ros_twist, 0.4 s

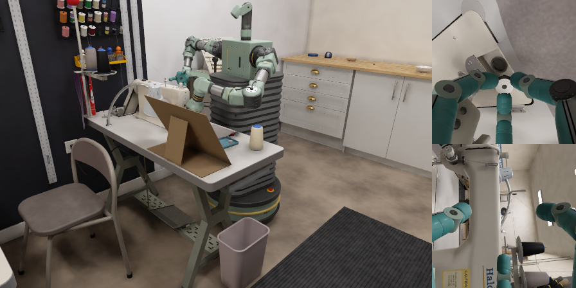R 337 -272 975, 64 76 9, 36 -40 85, 80, tips 0 -48 147, 41 24 147, -42 24 147. L 457 65 815, 6 -40 -91, -14 90 -40, 16, tips 0 17 146, 14 -8 146, -14 -8 146. Base. Camera 1313 1512 1384, -53 -75 -39, -82 58 1

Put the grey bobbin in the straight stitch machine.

right_twist: {linear: {x: 0.000, y: 0.000, z: 0.000}, angular: {x: 0.00, y: 0.00, z: 0.00}}
right_gripper: {position: 0.081}
right_thumb: {thumb_x: 0.000, thumb_y: 0.000, thumb_z: 0.000}
right_index: {index_x: 0.000, index_y: 0.000, index_z: 0.000}
right_middle: {middle_x: 0.000, middle_y: 0.000, middle_z: 0.000}
left_twist: {linear: {x: 0.007, y: -0.028, z: -0.029}, angular: {x: -0.01, y: 0.00, z: 0.00}}
left_gripper: {position: 0.001}
left_thumb: {thumb_x: 0.000, thumb_y: 0.000, thumb_z: 0.000}
left_index: {index_x: 0.000, index_y: 0.000, index_z: 0.000}
left_middle: {middle_x: 0.000, middle_y: 0.000, middle_z: 0.000}
cmd_vel: {linear: {x: 0.000, y: 0.000}, angular: {z: 0.000}}
